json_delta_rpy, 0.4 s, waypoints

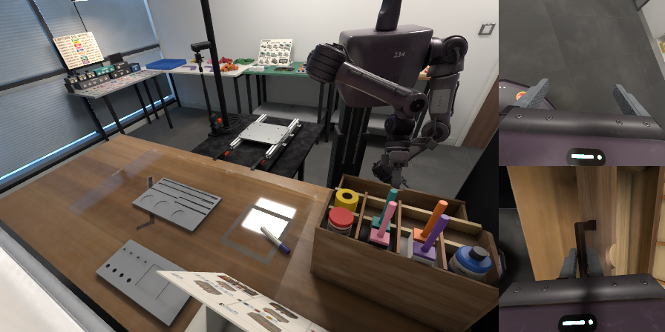R 501 -32 1029, 59 -7 -81, 75 -33 57, 16. L 17 272 614, -20 66 -72, 71 61 36, 110. Base. Camera 1086 -399 1576, -79 -14 -60, -10 99 -10

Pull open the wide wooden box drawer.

{"right": {"position": {"x": -2.0, "y": 1.0, "z": -0.6}, "rotation": {"roll": 0.0, "pitch": 0.1, "yaw": 0.0}, "grip": 0.29}, "left": {"position": {"x": 0.2, "y": -0.5, "z": 0.0}}, "base": {"forward": 0.0, "left": -0.1, "turn_left": 0.0}}
